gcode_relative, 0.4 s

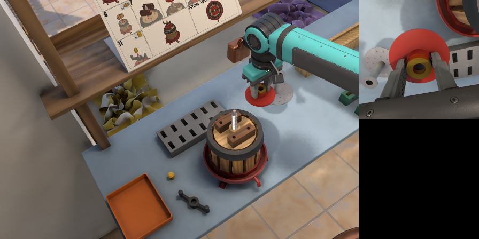R 666 207 182, -1 0 -100, -19 98 0, 38. Camera 77 583 989, 59 -11 -80, -35 -93 -13

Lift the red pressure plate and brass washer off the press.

G91 G1 X10.5 Y-14.6 Z-89.1 A0.0 B0.0 C0.0 S0.0
